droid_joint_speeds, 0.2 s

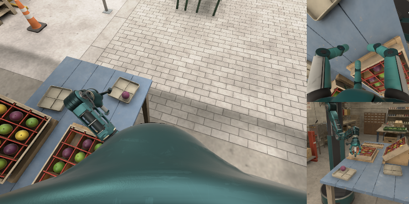R joints -47 18 102 -27 -90 -142, 412 281 115, 0 0 -100, -100 -3 0, 53, tips 0 -35 152, 30 18 153, -30 17 152. Torso joints 773. Base. Camera 94 -1 799, 47 -1 -88, -1 -100 0

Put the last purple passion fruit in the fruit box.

[0.65, 0.14, -0.23, 0.25, 0.25, -0.32, 0.64, 0.000, 0.000, 0.000, 0.000, 0.000, 0.000, 0.000, 0.000, 0.000, 0.000, 0.000, 0.000, 0.00]
